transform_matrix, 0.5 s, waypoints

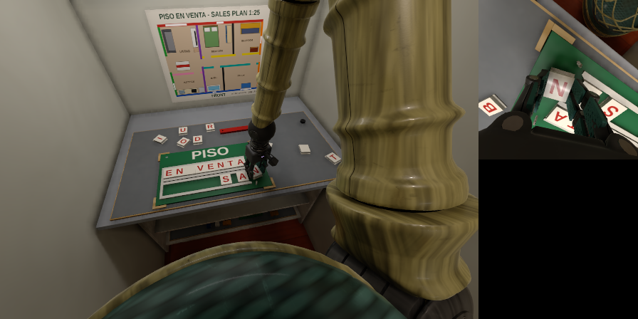R 531 -297 52, 10 -2 -99, -5 100 -3, 44. Head -25 48. Camera 122 -34 648, 61 -28 -74, -42 -91 0
matrix: -0.994 -0.049 0.099 0.531 -0.051 0.998 -0.025 -0.297 -0.097 -0.030 -0.995 0.052; gripper: 0.044
head: -0.436 0.839

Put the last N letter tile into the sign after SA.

matrix: -0.983 0.182 0.026 0.521 0.182 0.983 -0.021 -0.306 -0.029 -0.016 -0.999 0.073; gripper: 0.040
